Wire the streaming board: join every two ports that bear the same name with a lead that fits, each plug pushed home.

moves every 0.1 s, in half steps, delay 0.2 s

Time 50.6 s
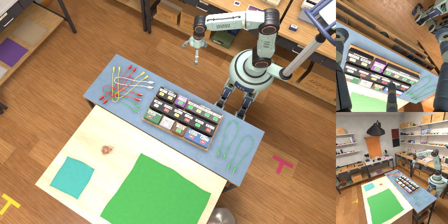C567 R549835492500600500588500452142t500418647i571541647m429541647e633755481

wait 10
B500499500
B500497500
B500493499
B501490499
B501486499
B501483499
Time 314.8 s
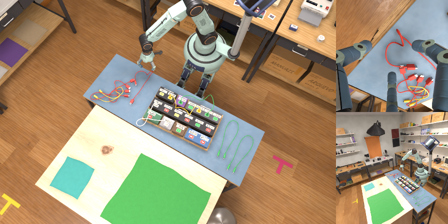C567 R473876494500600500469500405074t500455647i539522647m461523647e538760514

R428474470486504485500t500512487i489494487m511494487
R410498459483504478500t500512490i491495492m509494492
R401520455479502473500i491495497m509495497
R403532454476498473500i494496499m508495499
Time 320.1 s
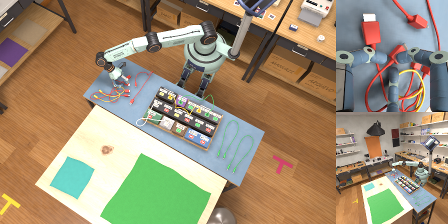C567 R431902472551583476499473404020t500483632i514508633m484513633e481836509

Rt500504501i501501500m498497500
Rt500501499i497498498m501496498
Rt500502499i494496497m503494497
R506520495t500501499
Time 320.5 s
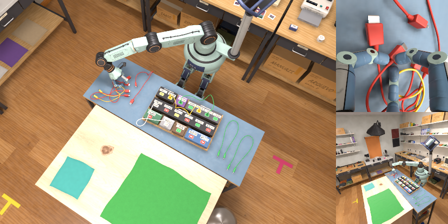C567 R431902472551582475499472404014t500487632i512507632m486512633e481837509

R506512495
R506502498
R506490498
R504478499
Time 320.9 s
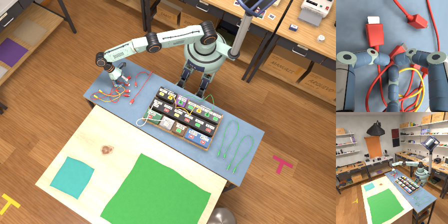C567 R431902472551582475499472404011t500487631i511506632m489510630e481837509

R503468500t500502499i497499499m502498499
R498464501t500502499i497499499m503498499
R498476501t500502502i499500503m501499503
Rt500502502i499499503m501500503
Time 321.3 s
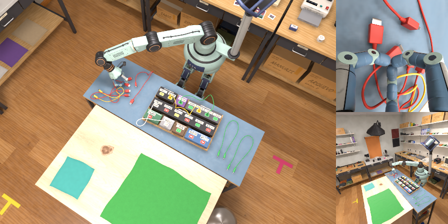C567 R432899471552581475499471404005t500488631i507503630m489506630e482834509

Rt500503502m502499503
R500500500t500500501i503501501m499501501
R502502496502510503500t500489500i512507500m492504500
R505506491505522506500t500489500
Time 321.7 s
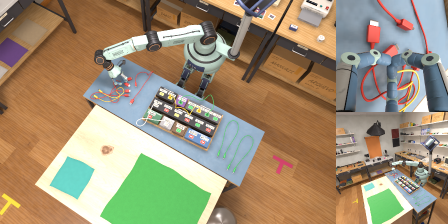C567 R432895472553581475499471404002t500491633i505503633m490506633e482833509

R509506488506528511500t500492499
R507508489507530512500
R507508489509530511500
R507508489507530509500
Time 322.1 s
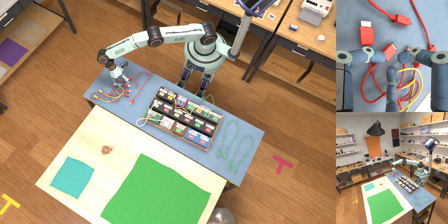C567 R433896469544585470485474405023t500480633i516510633m483509633e485821509

R502498496506520508500
R495486507502508503500
R489470511
R485456514
